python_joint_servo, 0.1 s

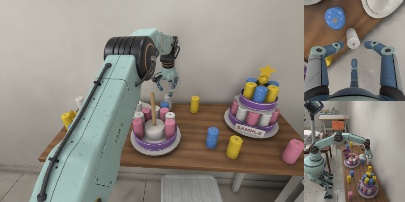R joints 13 47 50 6 64 -31, 675 -146 129, 19 1 -98, 94 27 19, 58, tips 0 -37 146, 32 18 147, -32 18 147. Torso joints 251. Base. Camera -82 -164 559, 83 12 -55, 10 -99 -7
arm.servo_j([0.232, 0.823, 0.867, 0.099, 1.111, -0.536])
arm.gripper.move(0.058)
arm.move_thumb(0.000, -0.037, 0.146)
arm.move_index(0.032, 0.018, 0.147)
arm.move_middle(-0.032, 0.018, 0.147)
torso.move(0.251)
base.move(0.000, 0.000, 0.000)

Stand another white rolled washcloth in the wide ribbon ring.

arm.servo_j([0.233, 0.830, 0.868, 0.104, 1.103, -0.526])
arm.gripper.move(0.059)
arm.move_thumb(0.000, -0.038, 0.146)
arm.move_index(0.033, 0.019, 0.147)
arm.move_middle(-0.033, 0.019, 0.146)
